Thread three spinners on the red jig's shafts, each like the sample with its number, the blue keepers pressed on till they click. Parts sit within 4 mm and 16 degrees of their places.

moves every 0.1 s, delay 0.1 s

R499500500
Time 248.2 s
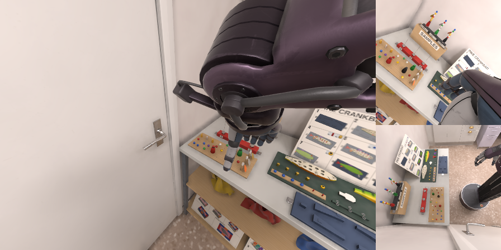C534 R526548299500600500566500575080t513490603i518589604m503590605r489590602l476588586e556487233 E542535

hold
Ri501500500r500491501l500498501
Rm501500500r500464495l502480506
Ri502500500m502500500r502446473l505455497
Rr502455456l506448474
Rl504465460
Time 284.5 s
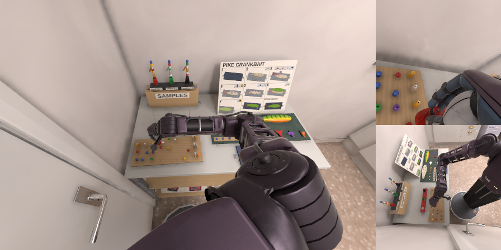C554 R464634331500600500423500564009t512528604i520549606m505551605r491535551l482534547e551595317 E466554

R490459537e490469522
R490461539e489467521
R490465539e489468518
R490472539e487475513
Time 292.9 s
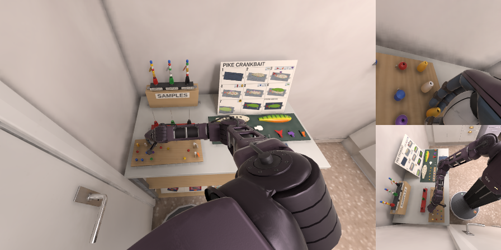C554 R455659336500600500423500564011t513527605i520551606m505551605r491534556l482533550e539600316 E466554

Rt500505499i500497499m500498499r500500499l500500499
Rr500500498l500500498
Rt500506498i499496499m500497499r500500497
R499499499l501500498
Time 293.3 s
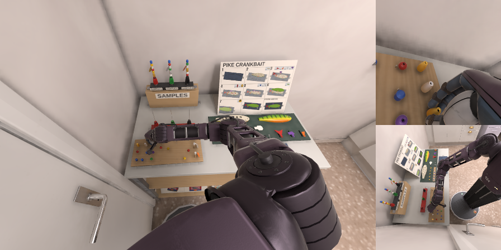C554 R455659336500600500423500564008t512529605i520549605m505550605r491533554l482533549e539600316 E466554

R499495499
R500491499t501505499r500501498
R500482499
R499468499
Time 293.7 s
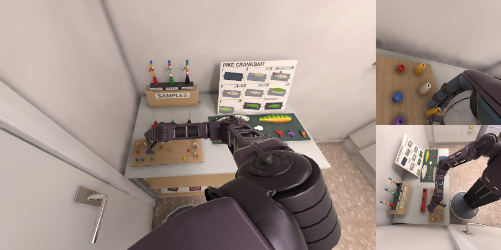C554 R455657336500600500424500564007t512529605i520548606m505550606r492534552l482533547e539599317 E466554

R499456499
R500449499e504479515
R500445501e502476516
R500445504e500475515
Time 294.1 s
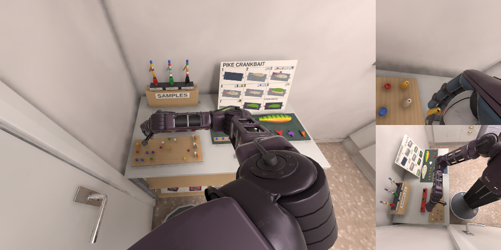C554 R455637336500600500424499564007t513529605i520548606m505550605r492534552l482533547e541593322 E466554

R501451515e500475514
R502462531
R503474543
R503485547
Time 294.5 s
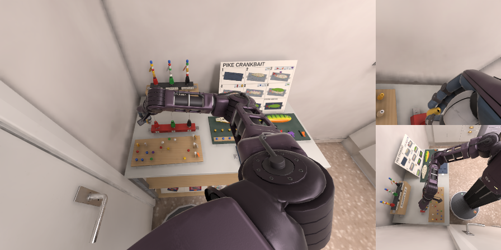C554 R456618346500600500423500564007t513529605i520548606m505550605r492534552l482533547e541583328 E466554

R502493539
R501498526
R501500513
hold
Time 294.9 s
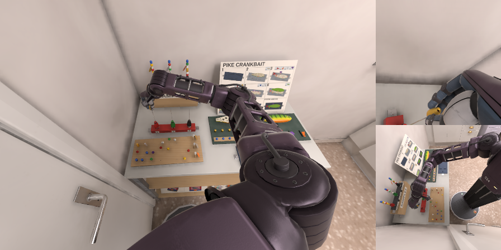C554 R457616361500600500423500564007t513529605i520548606m505550605r492534552l482533547e540578329 E466554

R500499500
R500499499
hold
R500502498
R499508498
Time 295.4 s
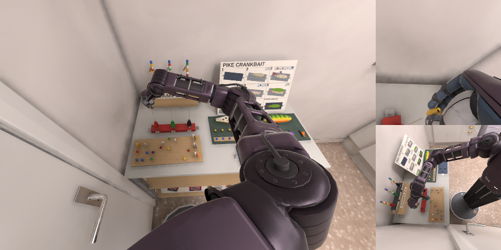C554 R457616362500600500423500564007t513529605i520548606m505550605r492534552l482533547e540578330 E466554

R499510498
R499508499
R500506499
R500505498
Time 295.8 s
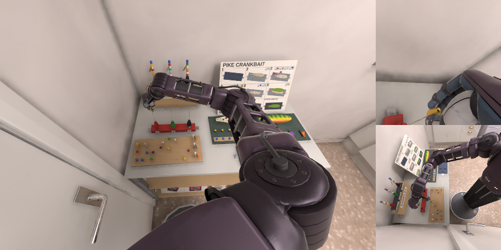C554 R457620362500600500424500564007t513529605i520548606m505550605r492534552l482533547e539580329 E466554

R500507498
R499511499
R499516499
R500520498
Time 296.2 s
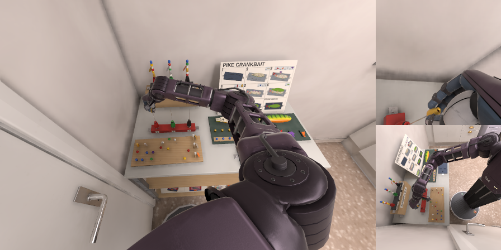C554 R457623362500600500424500564007t513529605i520548606m505550605r492534552l482533547e539581328 E466554

R500520498
R500517499
R500511499
R500505499
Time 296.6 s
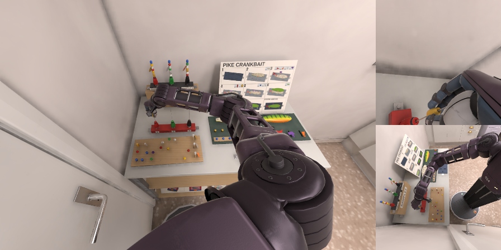C554 R457632362500600500423500564007t513529605i520548606m505549605r492534552l482533547e539585326 E466554

hold
hold
R499498498t501504499i500498499
Rt500501500i500499500m500499500
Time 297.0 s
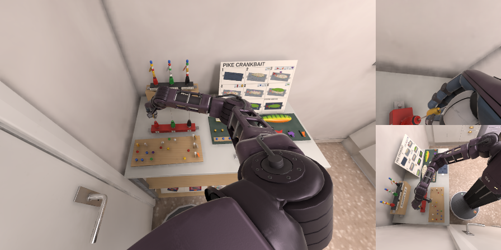C554 R457633362500600500424500564007t513529605i520548606m505549605r492534552l482533547e539586326 E466554

R499497499t500499500i500501500m500501500
R500495499t500497500i500503500m500503500
R500489499t500495500i500505500m500506500
R500480498t500494500i500508500m500506500r500500502l500500501
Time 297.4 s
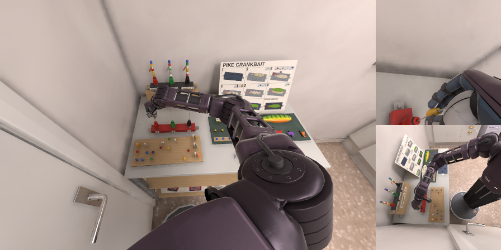C554 R457632362500600500423500564010t512527605i520549606m505551606r492534552l482533547e539585326 E466554

R501468497t500496500i500505500m500503500e505484507
R503460493500498500500t500499499r500499502
R511469479500495500500r500500502l500500501
R520484465500494500500l500500501
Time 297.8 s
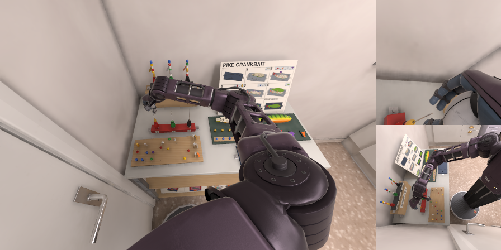C554 R457620361500600500423500564020t512523605i520556606m505556606r492534553l482533548e541580329 E466554

R524503458500494500500r500500502l500500501
R525518457500494499500r500500501l500500501
R522529460499493499500
R519536464499493500500
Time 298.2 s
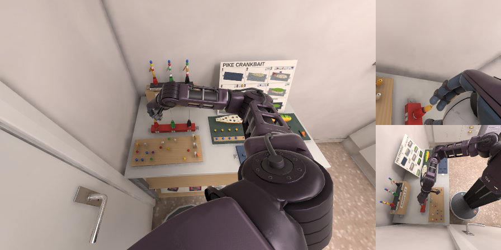C554 R467619345500600501418499557020t513523604i520556606m505555606r492534555l482533549e553580326 E466554

R515543472499493500500
R511547480499494500500
R507548488500494500500e505513490
R503544493500494500500
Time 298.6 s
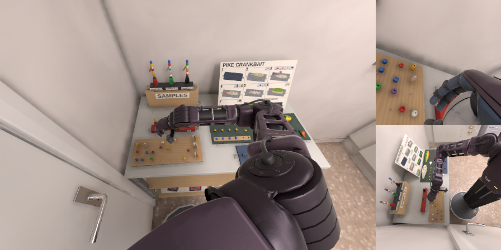C554 R474637333500600500412500548020t513523604i520556606m505555606r492534555l482533550e561585320 E466554

R501532496500496500500
R500519498
R500509498
hold
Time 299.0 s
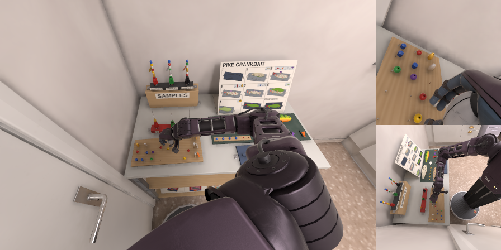C554 R475651331500600500410500543020t513523604i520556606m505555606r492534555l482533550e561590317 E466554

hold
hold
R499503499
R498508498
R498514497
